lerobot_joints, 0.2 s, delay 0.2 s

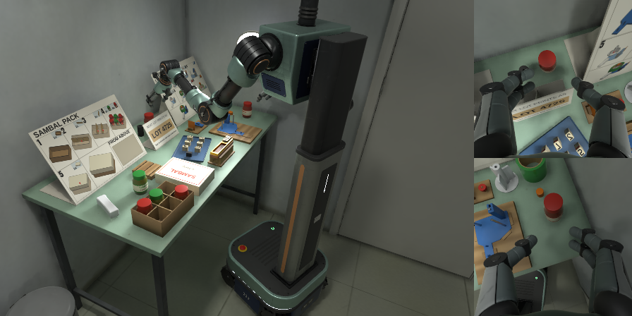R joints -13 17 129 16 -79 93, 459 -262 150, 57 8 -82, 14 -99 0, 50, tips 0 -34 145, 12 33 147, -12 33 146. L joints 29 3 84 1 -82 93, 678 261 176, 52 3 -85, 5 -100 0, 58, tips 0 38 145, 12 -37 146, -12 -37 147. Torso joints 756. Base. Camera -706 1027 847, 61 -59 -54, -67 -74 6
{"right_j1.pos": -13.4, "right_j2.pos": 16.9, "right_j3.pos": 129.1, "right_j4.pos": 15.9, "right_j5.pos": -79.1, "right_j6.pos": 93.2, "right_grip.pos": 39, "right_thumb_x.pos": 0.0, "right_thumb_y.pos": -33.8, "right_thumb_z.pos": 145.4, "right_index_x.pos": 11.5, "right_index_y.pos": 32.8, "right_index_z.pos": 146.6, "right_middle_x.pos": -11.5, "right_middle_y.pos": 33.0, "right_middle_z.pos": 146.4, "left_j1.pos": 29.1, "left_j2.pos": 2.6, "left_j3.pos": 84.1, "left_j4.pos": 1.0, "left_j5.pos": -81.6, "left_j6.pos": 92.7, "left_grip.pos": 46, "left_thumb_x.pos": 0.0, "left_thumb_y.pos": 38.0, "left_thumb_z.pos": 145.2, "left_index_x.pos": 11.5, "left_index_y.pos": -36.7, "left_index_z.pos": 146.5, "left_middle_x.pos": -11.5, "left_middle_y.pos": -36.9, "left_middle_z.pos": 146.5, "t1.pos": 756.0, "forward.pos": 0.0, "left.pos": 0.0, "turn_left.pos": 0.0}

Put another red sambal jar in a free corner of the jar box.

{"right_j1.pos": -13.5, "right_j2.pos": 17.0, "right_j3.pos": 129.3, "right_j4.pos": 15.9, "right_j5.pos": -79.1, "right_j6.pos": 93.3, "right_grip.pos": 40, "right_thumb_x.pos": 0.0, "right_thumb_y.pos": -33.5, "right_thumb_z.pos": 145.4, "right_index_x.pos": 11.5, "right_index_y.pos": 33.3, "right_index_z.pos": 146.6, "right_middle_x.pos": -11.5, "right_middle_y.pos": 32.4, "right_middle_z.pos": 146.5, "left_j1.pos": 44.4, "left_j2.pos": 1.3, "left_j3.pos": 54.3, "left_j4.pos": -2.3, "left_j5.pos": -69.6, "left_j6.pos": 96.9, "left_grip.pos": 46, "left_thumb_x.pos": 0.0, "left_thumb_y.pos": 37.7, "left_thumb_z.pos": 145.3, "left_index_x.pos": 11.5, "left_index_y.pos": -36.7, "left_index_z.pos": 146.5, "left_middle_x.pos": -11.5, "left_middle_y.pos": -37.3, "left_middle_z.pos": 146.6, "t1.pos": 755.9, "forward.pos": 0.0, "left.pos": 0.2, "turn_left.pos": 0.0}
